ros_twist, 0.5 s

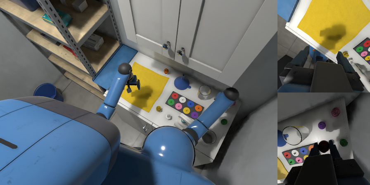R 460 -558 130, 15 -5 -99, -59 -81 -5, 36. L 536 12 189, 0 0 -100, 0 -100 0, 94. Base. Camera 27 -199 1246, 40 13 -91, 7 -99 -11

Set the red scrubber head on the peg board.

right_twist: {linear: {x: 0.073, y: 0.200, z: 0.058}, angular: {x: -0.05, y: 0.11, z: -0.29}}
right_gripper: {position: 0.026}
left_twist: {linear: {x: 0.000, y: 0.000, z: 0.000}, angular: {x: 0.00, y: 0.00, z: 0.00}}
left_gripper: {position: 0.094}
cmd_vel: {linear: {x: 0.000, y: 0.000}, angular: {z: 0.000}}
